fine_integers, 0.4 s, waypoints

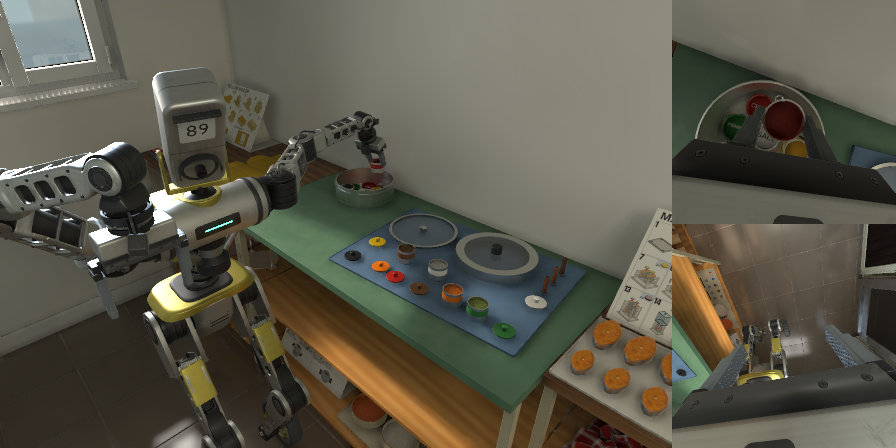R 389 -254 1201, 0 0 -100, 0 -100 0, 110. L -167 828 954, -6 44 -90, 99 13 0, 53. Base. Camera 1030 -408 1641, -67 56 -49, 66 75 -4
38925,-25369,120066,-31414,7,64,11000,-16662,82750,95377,-18245,-20804,-4207,5285,0,0,0

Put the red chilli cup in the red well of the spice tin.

38614,-25385,120245,-31412,3,-4,11000,-16915,82727,95327,-18322,-20754,-4243,4439,-6135,23,-214
